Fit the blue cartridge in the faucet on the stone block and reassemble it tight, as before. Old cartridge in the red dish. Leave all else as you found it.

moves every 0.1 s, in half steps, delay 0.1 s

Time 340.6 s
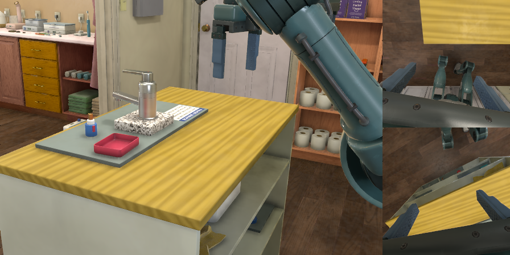C519 R585534521500600500439500421110e656500530 L524542452500600499561500579110e526501379

hold
R500494500 L500494500
R500482500e500482500 L500482500e500482500
R500466500e500464500 L500464500e500464500
R500452500e500456500 L500452500e500454500
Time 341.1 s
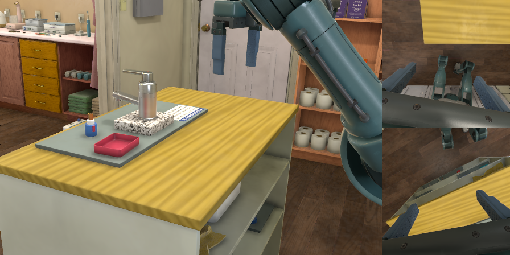C519 R585530521500600500439500421110e656496530 L524538452500600500561500579110e526498379

R500450500e499456499 L500450500e501456501
R500454500e499458499 L500454500e501458501
R500458500e500460500 L500458500e500460500
R500462500e501460501 L500464500e499460499
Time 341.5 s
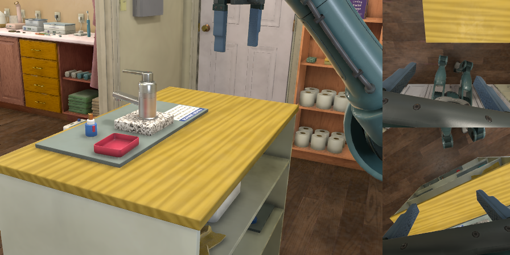C519 R585519521500600500439500421110e656487530 L524528452500600499561500579110e526488380

R500474500e503462503 L500474500e497462497
R500490500
L500498500
hold
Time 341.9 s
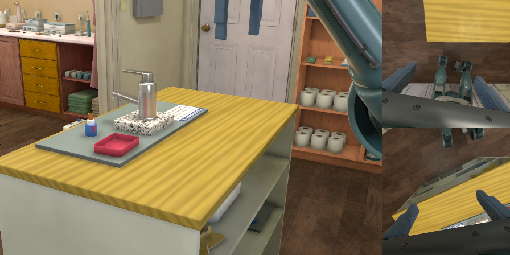C519 R585516521500600500439500421110e656482530 L524525452500600499561500579110e526483379

hold
hold
hold
L500500500 B505496496
B512490491
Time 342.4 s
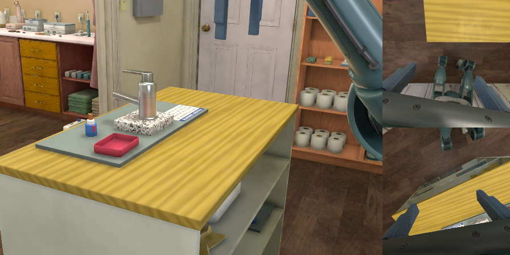C519 R585516521500600500439500421110e656482531 L524524452500600500561500579110e526483380

B520483485
B527477480
B533472475
B538468472
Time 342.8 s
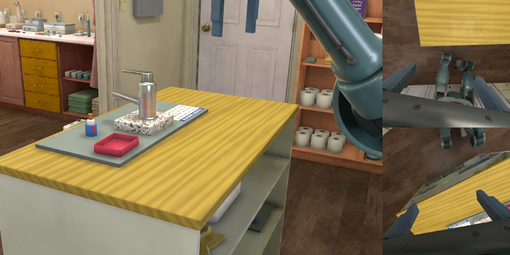C519 R587516535500600501435500424110e659482543 L523524469500600500565500576110e521483400

B541466469
B542464468
B541464468
B539466470
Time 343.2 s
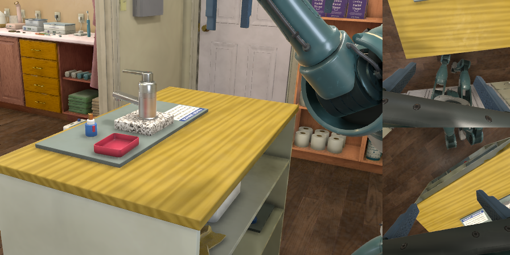C519 R593516561500600500428500430110e666482562 L523524502500600499572500570110e514483434

B536469472
B532473476
B526478480
B519484485
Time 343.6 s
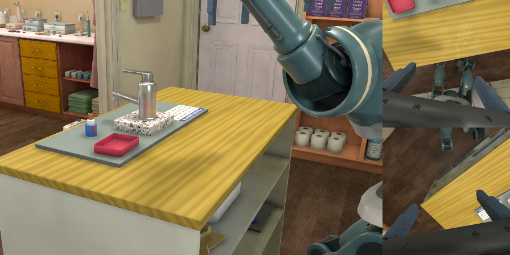C519 R600516583500600500423500436110e673482577 L526524530500600499577501564110e512483460

B511491491
hold
hold
hold
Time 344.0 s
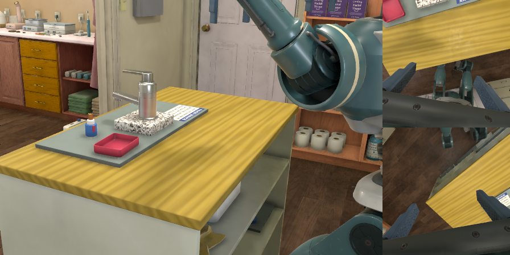C519 R603516588500600500422500438110e674482580 L527524537500600499578501562110e511483465

hold
hold
hold
hold
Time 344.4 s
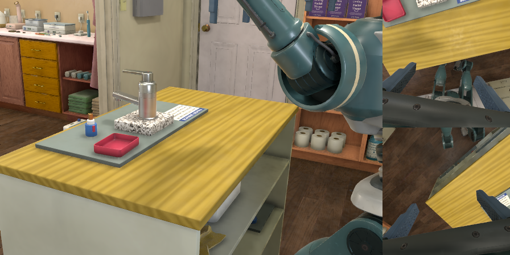C519 R603516588500600500422500438110e674482580 L527524536500600499578500562110e511483465

R489506497497506497500e487504509 L490504504500498500500
R476516494495516497497e472506517 L477508507500494500500
R455530489489528494500 L455516513500488500500
R437540481484540491497 L438522518500484500500
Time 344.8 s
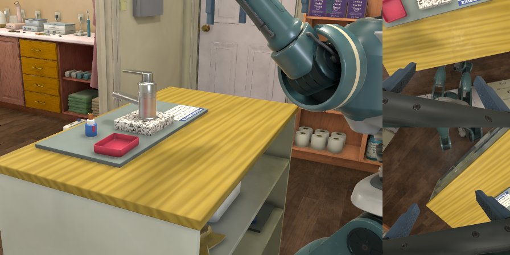C519 R598519587502600496415500447107e669483582 L522526538500600499576500566110e510485466

R418550474479550489500 L421526522500480500500
R405556472475556490497e410500505 L411530526500476500500e486518520
R401558470472558493500e415508506 L406532527500476500500e487518525
R398558470473560497500e423518510 L408530529501476501500e487520528
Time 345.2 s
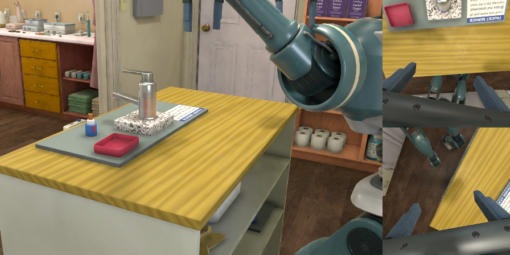C519 R578531581504597476401501485101e650483584 L504532544501600499564500577110e507489470

R397558471472560501500e433524512 L409530527501476501500e487524533
R395558473471560504495e443528511 L411530526501476501500e488524538
R394556474474560507500e451528511 L416528523500478500500e492524539
R394556474474562510497e457530512 L431524521500482500500
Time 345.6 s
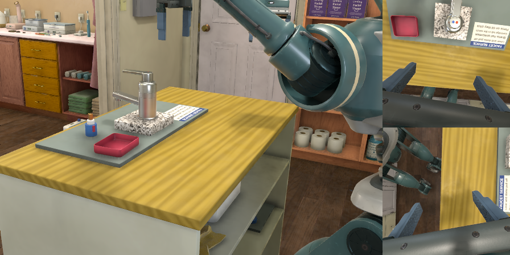C519 R555543575488590458404501529096e636489586 L485538550501600500549500587110e504494478

R392556475475562514500e464530511 L451518514501486501500
R392556478475560517497e465528509 L471510510501492501500
R391554480478560520500 L486504505
R389554481482560522497
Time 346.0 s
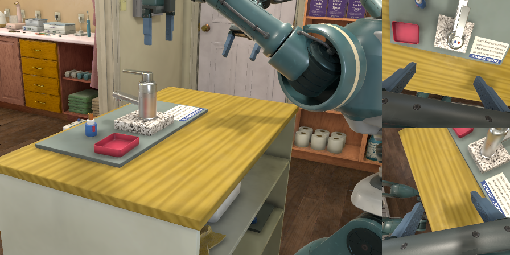C519 R532555570459579455427501568090e627495588 L477541552501600500543500590110e504497483

R389554484484562525500 L500500500
R393552485486560526500
R404546489489554526500
R420538491493546522497
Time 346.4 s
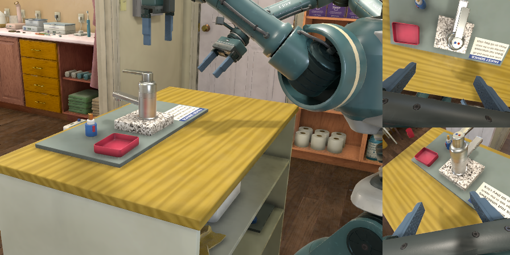C519 R509567567430565471462500592087e616501586 L477541552500600500543500590110e504497483

R442526495496534517500
R465514497499522511500
R484506501500510506500
hold
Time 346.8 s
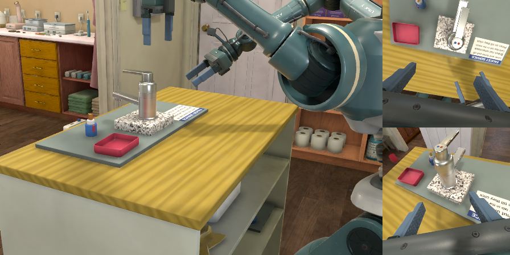C519 R501571566421559483479500598084e609502581 L477541552500600500543500590110e504497483

hold
hold
R493506498501500501500 L497502503500498500496
R485514498500500503500 L494506505500498500485
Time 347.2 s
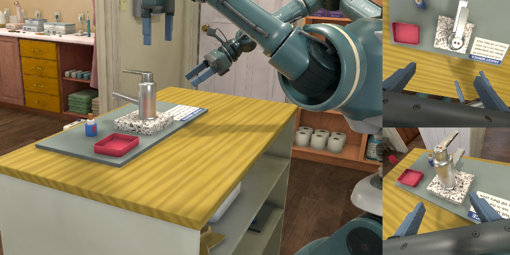C519 R500571566420558483479500598084e609503582 L477541552500600500543500590109e504497483

R470528497498500504500 L489512512
R459536493498500507500 L483514517500500500479
R450548491498500507500 L479518521
R442552492500500508500 L477522523500500500479
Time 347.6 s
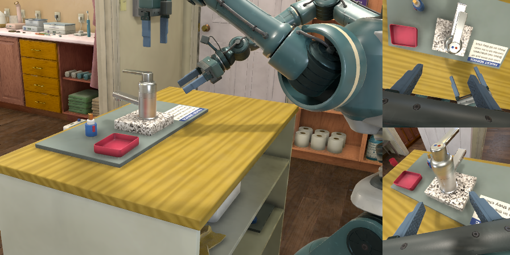C519 R492579565418554482479500598084e603514582 L474544555500600500542500591079e504500488

R443552490500500508500 L477522523
R443550490500500508497 L479522521500500500488
R445546490497500508500 L483524517
R450542489498502507500 L488526513e496526517
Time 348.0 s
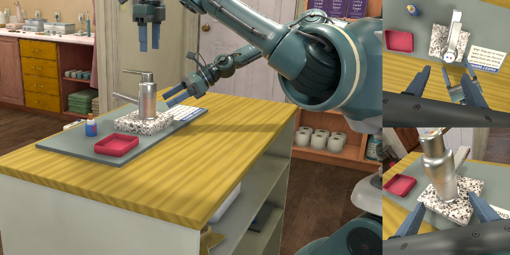C519 R479590563415549481479500598081e594532578 L470549560501600500542500591058e505505495

R457536490500502506500 L491528508
R464530489500500506500 L494528502
R476526494 L497526500
R487522498500500503500 L501524499
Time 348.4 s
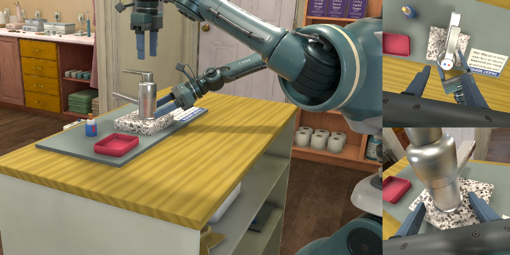C519 R471597562413546481479500598081e589546572 L468555561500600500542500591058e503508496

R494514500 L500518500
R497508500 L500510500
L500504500
L500502500
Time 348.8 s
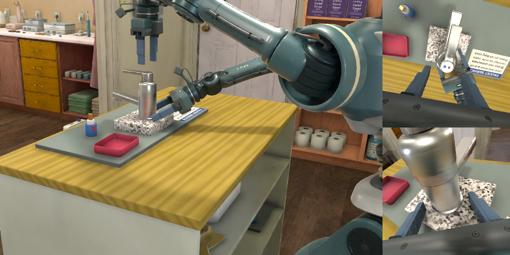C519 R470598562413545481479500598081e589549570 L468557561500600500542500591058e502509495

R501506499
hold
R501508499
R501514499
R501520499
R501524499
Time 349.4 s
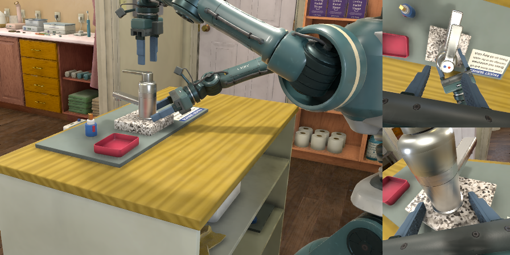C519 R470598562412544482480500598081e589549570 L469557561500600500542500591058e502509495

R501528499
hold
R503530497
hold
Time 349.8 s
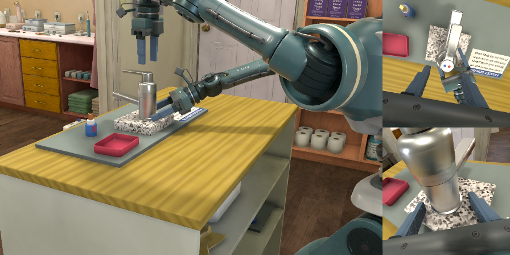C519 R470598562411543482480500598081e589551570 L469557561500600500542500591058e502509495

hold
L494512502500500500495
R503528495 L496522504500500500491
L496538504
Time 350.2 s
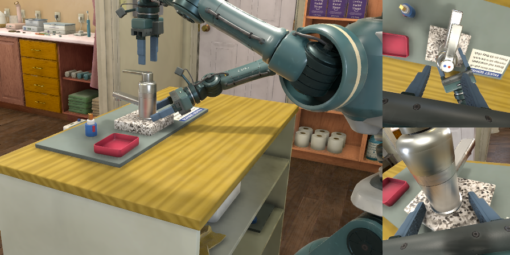C519 R470598562411542482480500598081e589551571 L469558561500600500542500591050e502510495

R503526497 L494548502
L494548502
L497542503
L499528501
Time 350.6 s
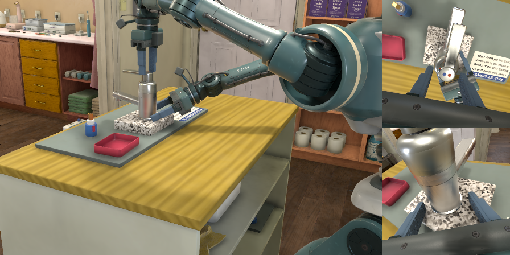C519 R470598562411543482480500598081e589550571 L468567562500600500542500591049e500513494

L497516500
R502524496 L496508501
hold
hold
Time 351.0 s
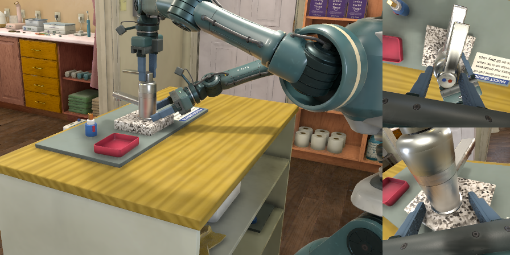C519 R470598562411543482480500598081e589550570 L468570561500600500542500591049e500514494

L499502501500500500460
L499502501500500500460
L497502500500500500460
L496502501500500500463
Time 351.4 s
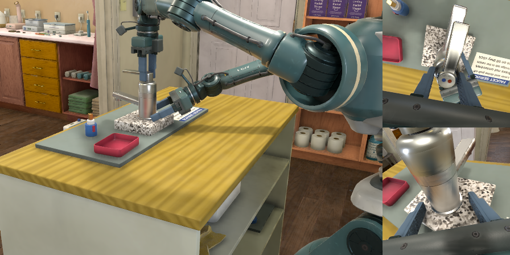C519 R470598562412543482480500598081e589550570 L468570562500600501542500591033e500514494

L497502500
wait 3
L497498500
L497492500
R504524496 L497482500
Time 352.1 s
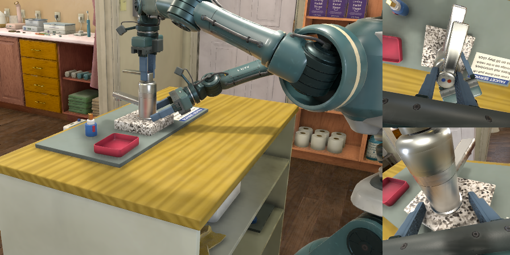C519 R470598562412543482480500598081e589550570 L468570562500600500542500591032e499514493

L497474500
L497476500
L496480501
L497484500
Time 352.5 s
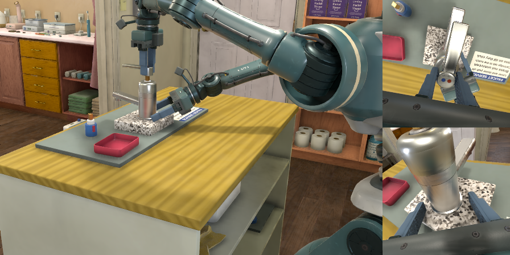C519 R470598562412543482480500598081e589550571 L468565561500600500542500591032e500512494

L499490501
L497494503
hold
hold
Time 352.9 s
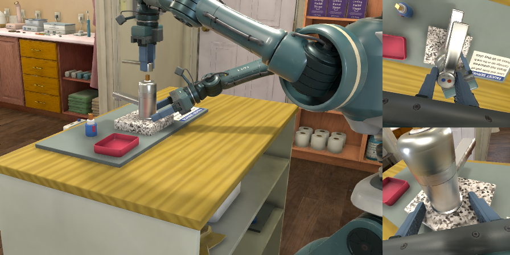C519 R470598562412543482480500598081e589550571 L468563561500600500542500591032e501511494

L499504501
hold
L499498499499496499500
L500494492499490499500
L506492473499478496500
L511492452498462494500
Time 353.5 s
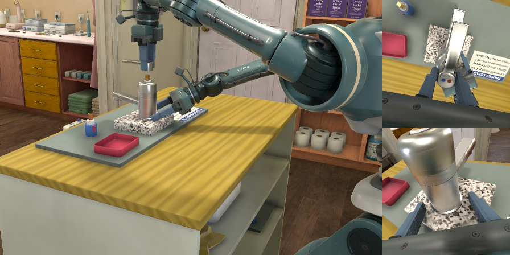C519 R470598562412543482480500598081e589550571 L469562560500600500538500593032e500510491

L517496434498444491500
L521502425499432490500
L525512419501428489500e476500395
L525522419502430487500e475522394
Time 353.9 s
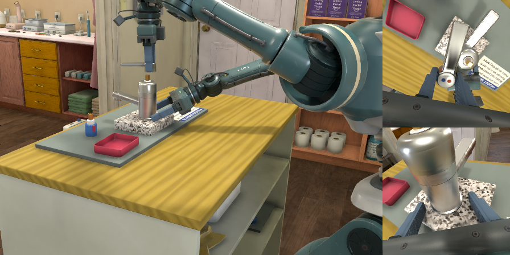C519 R470598562412543482480500598081e589550571 L474561545506600501495500600032e495507472

L521542425503434489500e480534397
L518564427502436490500e484546401
L517578432503440492500e490556405
L517588434505442493500e495568408
